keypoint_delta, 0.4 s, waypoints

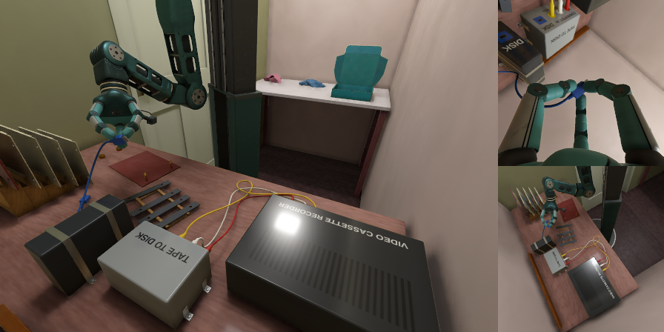R -274 198 443, 42 28 -86, 21 -95 -21, 15, tips 0 -17 151, 11 7 149, -15 9 151. Base. Camera 438, 0 52 85, 100 -1 0

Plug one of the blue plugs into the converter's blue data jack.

R587538495496503502476533499t500509496i490497494m514493493 B500500500
